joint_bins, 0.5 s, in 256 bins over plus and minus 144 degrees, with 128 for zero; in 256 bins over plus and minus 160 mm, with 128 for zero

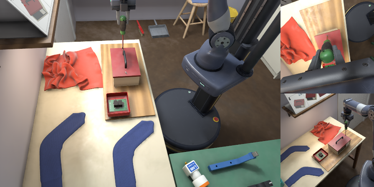R joints 43 32 73 1 75 69, 415 -331 280, 0 1 -100, -92 38 0, 32. Torso joints 501. Base. Camera 857 418 843, -38 -47 -80, -83 55 8

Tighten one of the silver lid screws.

128 128 128 128 128 156 1 128 128 128 128
